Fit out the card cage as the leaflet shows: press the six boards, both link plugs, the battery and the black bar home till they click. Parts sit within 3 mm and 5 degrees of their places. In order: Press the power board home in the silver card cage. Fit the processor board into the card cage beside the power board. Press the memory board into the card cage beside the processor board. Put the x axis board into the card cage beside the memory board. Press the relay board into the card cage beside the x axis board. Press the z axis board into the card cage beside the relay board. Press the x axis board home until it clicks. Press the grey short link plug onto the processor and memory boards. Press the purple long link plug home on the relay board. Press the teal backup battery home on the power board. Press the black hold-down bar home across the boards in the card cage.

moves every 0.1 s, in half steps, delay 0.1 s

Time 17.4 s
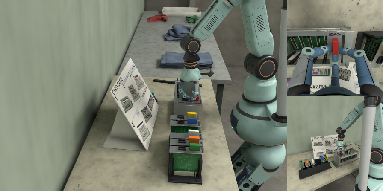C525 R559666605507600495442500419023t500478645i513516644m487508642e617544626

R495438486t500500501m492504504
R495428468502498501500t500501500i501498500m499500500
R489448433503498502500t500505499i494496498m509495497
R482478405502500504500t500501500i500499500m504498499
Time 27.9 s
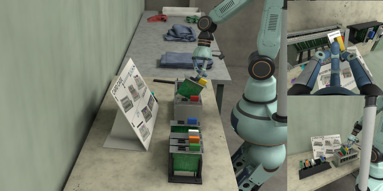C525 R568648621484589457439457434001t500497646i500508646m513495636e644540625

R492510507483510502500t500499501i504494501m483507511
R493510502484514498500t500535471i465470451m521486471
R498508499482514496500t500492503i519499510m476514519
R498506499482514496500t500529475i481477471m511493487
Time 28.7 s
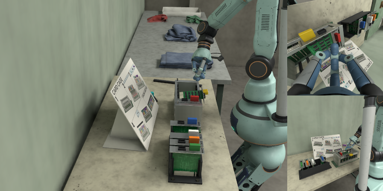C525 R568649621478577440427446458004t500496647i492505642m514491633e634541627

R500500503490506497500m484510512
hold
hold
hold
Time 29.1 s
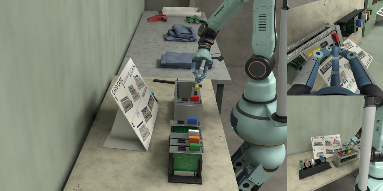C525 R568649621477573436425445464002t500493648i502507647m511495637e632541628

Rt500504498i499494498m487506509
Rt500508496i495492496m490504507
Rt500505497i498493497m488505508
Rt500505498i499494498m487505509
hold
Rt500505498i498493498
Rt500504498i499494498
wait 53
R500500500509490507500i498495498
R502502501518480516500t500500498i502497499m483507509
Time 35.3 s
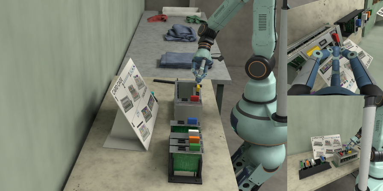C525 R568650622477574437427444460002t500493648i503507647m511496637e633541627

R503502502524470521500t500491499i510502500m475512510
R504500505527466524500t500485499i516505500m469515510
R502500504530462523500t500487499i515505499m471515509
R502502504530460523500i510502499
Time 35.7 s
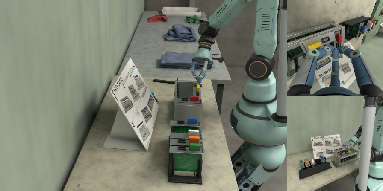C525 R568650622478581446446443438014t500482647i513510647m490506645e639540625

R502502504528460522500
R504500505530458521500
R504500505529458518500
R502502504528458516500
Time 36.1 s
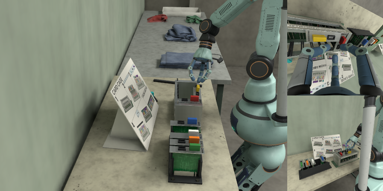C525 R569650624479588458478454414031t500477647i520512646m479512647e645540624

R502502504529456515500
R502502504530456513500
R502502504529456512500
R502502504527454511500
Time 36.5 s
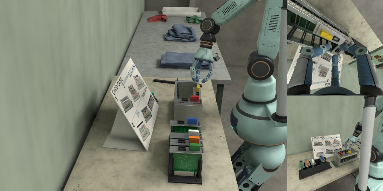C525 R570651625481594472513474404031t500477647i520512646m479512647e650541625

R502502504527454508500
R502502504528454506500
R502504504526454505500
R502506504528454504500
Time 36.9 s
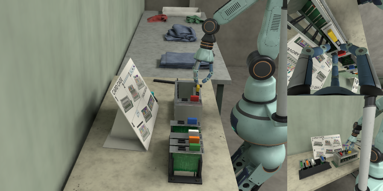C525 R570652626483598486550497414031t500477647i520512646m479512647e652541627

R502508504527452501500
R502510504526454500500
R502514504520464500500
R502518501513476500500
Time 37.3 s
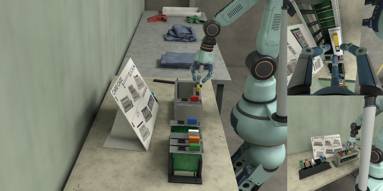C525 R570654628485599498574510433031t500477647i520512646m479512647e650541629

R502514501506488499500
R502506501503496500500
R500500500
hold
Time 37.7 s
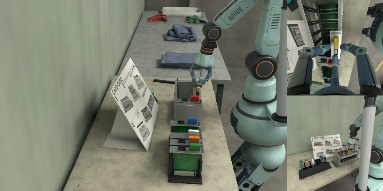C525 R571656628485599502579513440031t500477647i520512646m479512647e649540630

R500502500
R498514499498502499500
R497526498498502496500m501500500
R497530498t500509496i489494495m511494495
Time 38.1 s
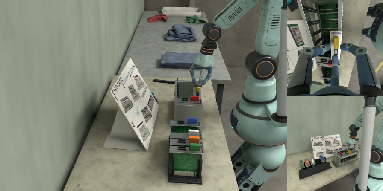C525 R570658628485599501578512439031t500477647i520512646m479512647e645540630

R497528500t500502500i497498500m503498500
R500516500t500512495i486492493m514492493
R500504500t500497502i503502502m497501502
R500500500i504502502m496502502
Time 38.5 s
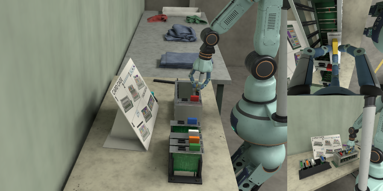C525 R570663627486599501578511439015t500484644i513508644m487507644e641540630

Rt500503499i496497498m504498498
Rt500524486i472483479m528484479
Rt500538471i457475455m543476455
Rt500504499i496497498m503498499
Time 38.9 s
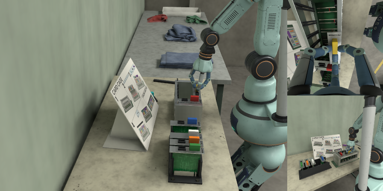C525 R570663628486599501578511439008t500486644i510507643m492505641e641540630

Rt500517490i480486485m517490488
Rt500530479i468477467m528484474
Rt500535472i464475458m533481464
Rt500535471i464475457m533482464
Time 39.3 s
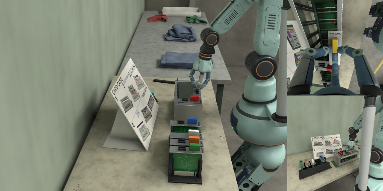C525 R570663628486599501579511439006t500486644i509508643m494503641e641540630

Rt500535471i463474455
Rt500535471i463473454m533481463
Rt500535470i462473452m533481462
R497498500501500498500t500534471i463473454m533481463
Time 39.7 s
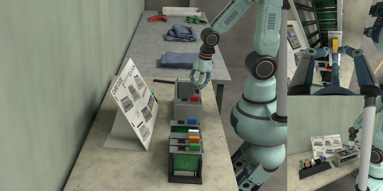C525 R570663627486599501578511439005t500487643i509508643m494503640e641540630

R489486501505498494500t500532475i466473460m530483469
R479474501508496486500t500530478i468474464m528484473
R470464502512494481500t500529480i469474467m526485476
R468456503513494480500t500528481i471474468m525486478
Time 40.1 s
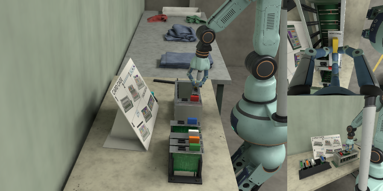C525 R566658628495600507581508442005t500487643i509508643m494503641e637540630

R472444501511498483500m524487479
R478434498506500489500t500527481i472474470m523487481
R485426496502502494500m522488482
R489424494501506498500i473474470
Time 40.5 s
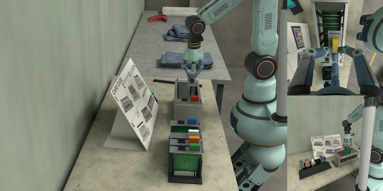C525 R562644628504599512582503443005t500486643i509508643m494503641e635541630

R490438490499520502500
R493460487498534503500m521489483
R495480486496544502500
R497492488496548502500m520489484
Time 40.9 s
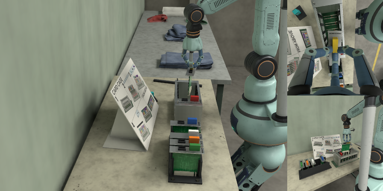C525 R560634625505599509563503423005t500486643i509508643m494503641e637540630

R498498486497550500500
R498500486499550502500i474473470m520490485
R498500486499550502500
R497500488497550500500
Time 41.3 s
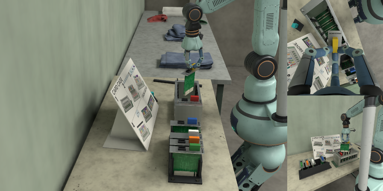C525 R560634622507600506535503406006t500486643i509508643m494503641e636540630

R497500488497548500500m519490486
R497500488498548499500
R500498487498548499500
R500500487498550499500
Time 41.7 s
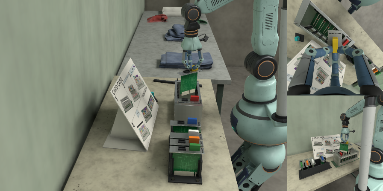C525 R559634619509600501494501400006t500486643i509508643m494504641e635541630

R498500486498550499500t501528480i474472469m518491487
R497500488500550497500
R497502488500548497500
R497506488500546497500
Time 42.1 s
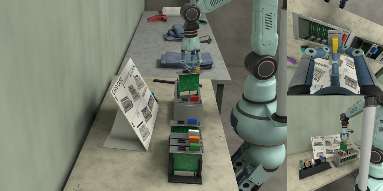C525 R559634616510599497458501409006t500487643i509508643m494504641e633541630

R500512490500536497500t501528480i474471469m518492488
R501516493500526497500
R500512497
Rt501528480m517492489
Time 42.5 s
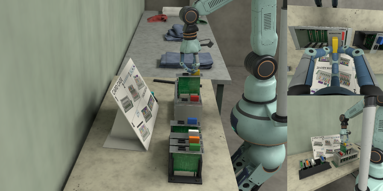C525 R559637615511599495444502417006t500486643i510507643m494504641e631541629

hold
R500500500500500500500
hold
R503504500502502504500t501528480i474470468m516493489
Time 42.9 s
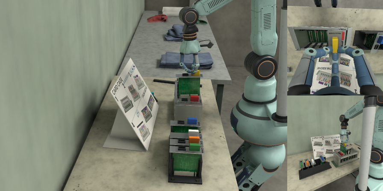C525 R559637615511599495444502417006t500486643i510507643m494504642e631541629

R506510499504504508500
R506514499
R502516501t501528480i475470469m515493490
R499518502
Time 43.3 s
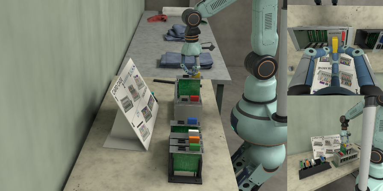C525 R559641615508600496443501418006t500486643i510507643m494504642e632541630

R500518500
hold
hold
R500500500
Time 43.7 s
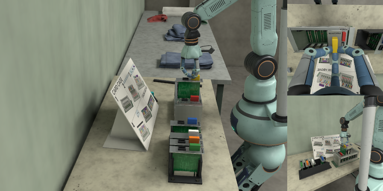C525 R559643615507600496443501418006t500486644i510507643m494504642e631541629

hold
R500504500t501534472i469469458m520490484
R500526500t501539464i463469446m528485474
R497552500t501539462i463469443m529484472
R497566500t501539462
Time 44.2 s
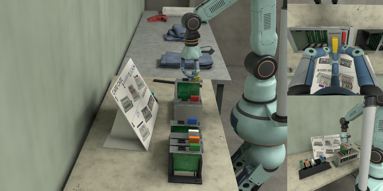C525 R559647615508600496443501418005t500487643i510507643m495504641e628541629

R500566500t501539463i462469443
R500560500t501538464i463469444m528485473
R499556502502500501500
R500546500t501538465i462469442m528485474
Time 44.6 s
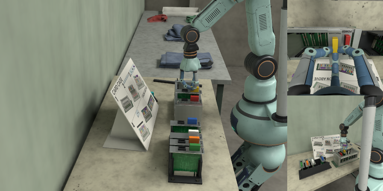C525 R559662615508600496442502418005t500487643i510508643m495503641e620543628

R498534499t501538464i463469444
R500526500t501537466i462469443m527485475
R500528500502500501500t500536470i460475451m534480456
R500534500
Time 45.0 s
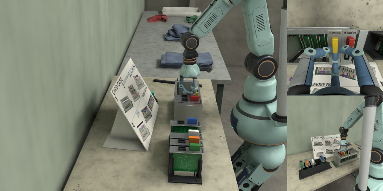C525 R559665615507600496442501418004t500487642i510507643m496503640e617544627

R500538500
hold
R502534497t500535471m532480460
hold
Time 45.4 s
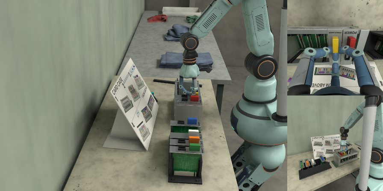C525 R559666615507600494443499418003t500488642i509508643m497503639e616544627

hold
R502528497
R502520497
R502510497
R502500497
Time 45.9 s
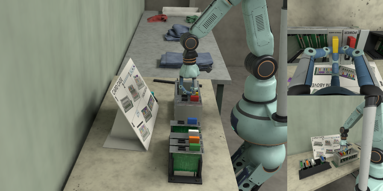C525 R559666615507600495443500418003t500488642i509508643m497503639e617544627

R502498497
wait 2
R502500497t500520488i476484479m520488482
Rt500499500i499500500m501500500
Rt500498500i502501500m498501500
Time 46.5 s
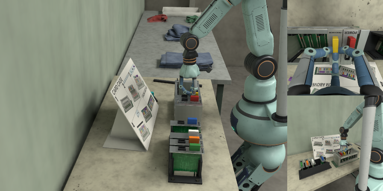C525 R559665615507600496443501418004t500487642i509509643m497503639e617544627

R502502497t500497500i503502500m497502500
hold
hold
hold
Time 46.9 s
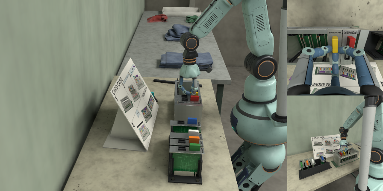C525 R559665615507600496442501418009t500483643i510509643m494505639e617544627

Ri503502501
hold
Rt500501499i504503501
R501490498
R501470498i505503501
R500448487i502501501
R497432468m499501501
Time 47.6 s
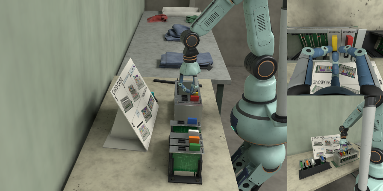C525 R559659614507600497442501418012t500484642i514512644m494505639e621543628

R492438438t500498502i503500501m492504504
R487468406502500501500t500495504i504500502m490505506
R484492387t500494504i505500502m489505505
R485500379500500503500i504500502
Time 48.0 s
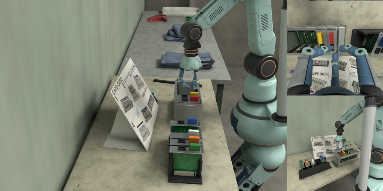C525 R557651595506600498442502418023t500480645i517512645m485509645e621543625

R486502381t500497501i503500501m495502502
R486502378498500503500
R485502382m498501501
R484502381499500502500
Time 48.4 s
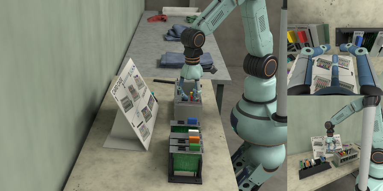C525 R554651570504600499442502418030t500477646i520511646m480511646e612546616

R485502379500500503500
R485502379
R486502381498500503500
R486502381499500504500
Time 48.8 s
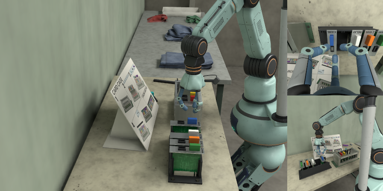C525 R550651543503600500442501418030t500477646i520511646m480511646e603553601

R485502382
R483502378
R484506384499502502500
R487514393499500504500
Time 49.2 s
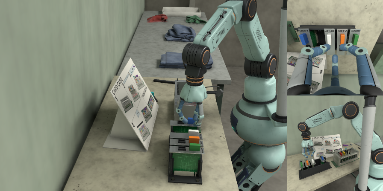C525 R547652515501600501442501419030t500477646i520511646m480511646e597565584

R491526417
R494534449499500502500
R496528479
R499514494
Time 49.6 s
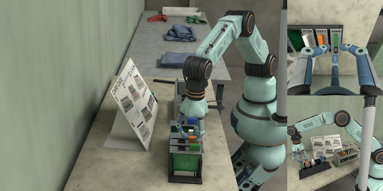C525 R546657505500600501442501419030t500477646i520512646m480511646e594574574

hold
hold
hold
R500514503
R500530503t500501500
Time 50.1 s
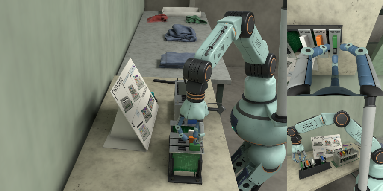C525 R546659505500600500442500419030t500477646i520512646m480511646e594574574

R502536501t500509497i489494495m512494495
R500530500t500503500i498499500m502499500
R500518500t500512495i485491492m516491492
Rt500497501i503502502m497501502
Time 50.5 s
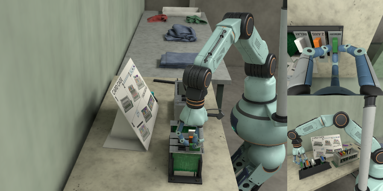C525 R546665505500600500442500419019t500482645i515509644m486509645e593576573

Rt500497502i504502503m496502503
Rt500503499i496498499m504498499
R500500500t500524487i472484480m528484479
Rt500538471i457475454m543475453
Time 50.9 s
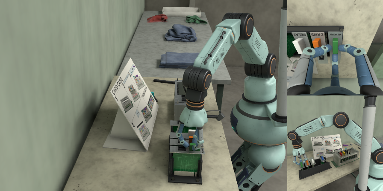C525 R546665506500600500442500419015t500483645i513508645m488507645e593575573

Rt500537469i459475451m540477452
Rt500533474i463477459m536479461
Ri462476457m536479460
Rt500533474i462475456m536478459
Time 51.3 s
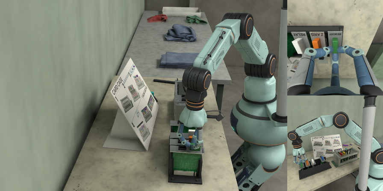C525 R546665505500600500442500419007t500487643i510508643m492505642e593575573

Rt500535471i460474452m538477455
Rt500535470i460474450m538477454
R502496501t500536470i460474449m539477453
R502478501
R500452500
R500420500
R503394500m537478455
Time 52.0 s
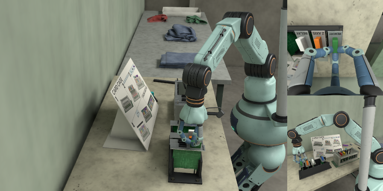C525 R546656505500600500442500419006t500488643i510508643m494504642e595573575

R502380501
R501382506i461472448m535479457
R503402532
R508426567
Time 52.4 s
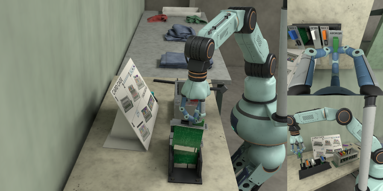C525 R546633506500600500442500419005t500488643i509509643m495504641e598568579

R511458600
R514486615
R515498621
R517500622
